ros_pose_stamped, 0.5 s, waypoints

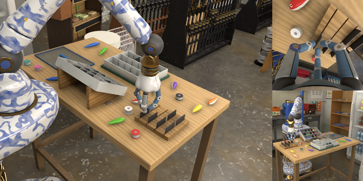R 422 -291 57, 1 1 -100, 1 -100 -1, 16, tips 0 -16 147, 14 9 146, -14 8 147. Base. Camera -226 -800 647, 64 56 -53, 68 -73 6
pose: {position: {x: 0.4216, y: -0.2912, z: 0.0569}, orientation: {x: -1.000, y: -0.005, z: -0.004, w: 0.003}}
gripper: {position: 0.0165}
thumb: {thumb_x: 0.0000, thumb_y: -0.0158, thumb_z: 0.1465}
index: {index_x: 0.0145, index_y: 0.0088, index_z: 0.1463}
middle: {middle_x: -0.0138, middle_y: 0.0080, middle_z: 0.1469}
base: {forward: 0.0000, left: 0.0000, turn_left: 0.000}

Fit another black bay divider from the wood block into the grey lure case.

pose: {position: {x: 0.4208, y: -0.2907, z: 0.0428}, orientation: {x: -1.000, y: -0.004, z: -0.004, w: 0.002}}
gripper: {position: 0.0000}
thumb: {thumb_x: 0.0000, thumb_y: -0.0093, thumb_z: 0.1467}
index: {index_x: 0.0074, index_y: 0.0046, index_z: 0.1465}
middle: {middle_x: -0.0060, middle_y: 0.0033, middle_z: 0.1461}
base: {forward: -0.0001, left: 0.0000, turn_left: 0.000}
